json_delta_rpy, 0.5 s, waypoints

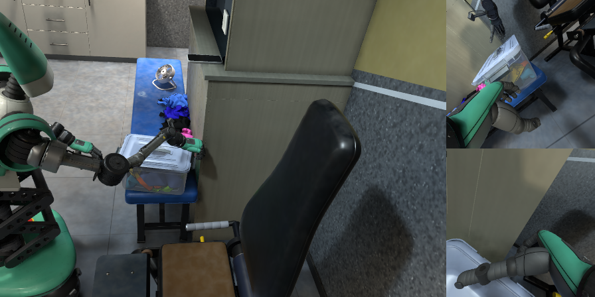R 819 -183 214, 30 9 -95, 88 -41 24, 58, tips 90 -24 88, 21 49 123, 4 48 120, -11 45 115, -22 45 101. L 393 105 95, 15 -9 -98, -85 50 -18, 71, tips 35 -14 125, 22 -101 124, 4 -98 126, -13 -94 122, -28 -93 108. Base. Camera 45 -1360 1300, 50 64 -59, 83 -55 11

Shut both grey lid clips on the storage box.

{"right": {"grip": 0.52, "thumb": {"thumb_x": 19.2, "thumb_y": 8.7, "thumb_z": -23.4}, "index": {"index_x": -0.3, "index_y": -0.3, "index_z": 0.3}, "middle": {"middle_x": 0.0, "middle_y": -0.1, "middle_z": 0.0}, "ring": {"ring_x": -0.1, "ring_y": 0.2, "ring_z": 0.6}, "little": {"little_x": -0.3, "little_y": 0.3, "little_z": -0.2}}, "left": {"grip": 0.30, "thumb": {"thumb_x": 22.8, "thumb_y": -89.5, "thumb_z": -50.5}, "index": {"index_x": 4.7, "index_y": -41.7, "index_z": -26.9}, "middle": {"middle_x": -0.1, "middle_y": -55.8, "middle_z": -23.5}, "ring": {"ring_x": -3.8, "ring_y": -47.5, "ring_z": -20.2}, "little": {"little_x": -11.1, "little_y": -27.7, "little_z": -19.6}}, "base": {"forward": 0.0, "left": -0.1, "turn_left": 0.0}}
